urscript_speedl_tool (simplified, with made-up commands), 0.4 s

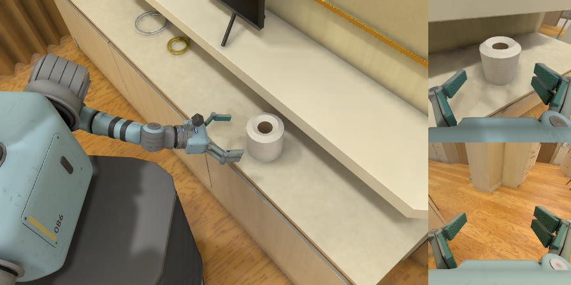R -139 933 -38, 86 29 -42, -42 -7 -90, 120. L -15 891 610, 92 33 19, 20 0 -98, 120. Camera 978, -7 83 55, 100 8 0

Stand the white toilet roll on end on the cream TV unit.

right: speedl(in_tool([0.000, 0.000, 0.000, 0.00, 0.00, 0.00]), a=5)
right: rq_move(0)
left: speedl(in_tool([0.008, -0.006, -0.144, -0.06, 0.00, 0.02]), a=5)
left: rq_move(0)
